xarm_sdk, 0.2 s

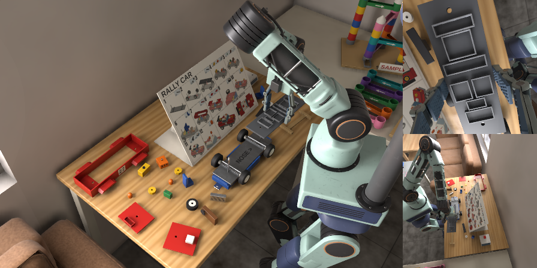R 211 -240 147, 0 -1 -100, -89 46 0, 79. Base. Camera 192 845 1138, 18 -66 -73, -96 -28 1
arm.set_servo_cartesian([211.3, -239.9, 146.7, -179.9, -0.5, -117.6])
arm.set_gripper_position(484)
base.move(0.0, 0.0, 0.0)

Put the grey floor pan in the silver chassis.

arm.set_servo_cartesian([243.3, -188.1, 150.7, -179.5, -0.2, -116.1])
arm.set_gripper_position(425)
base.move(-0.1, 0.0, 0.0)
